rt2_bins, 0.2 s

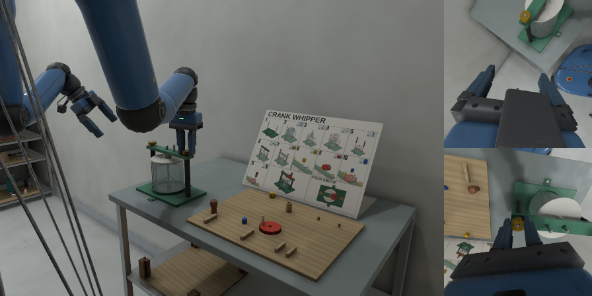R 487 15 171, 0 0 -100, -30 96 0, 27. L 393 328 226, 50 -30 -81, -83 -44 -35, 94. Base. Camera -197 -710 453, 74 62 -27, 65 -76 0

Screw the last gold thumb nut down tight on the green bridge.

0 128 128 128 129 129 38 255 128 128 128 128 128 128 0 128 128 128
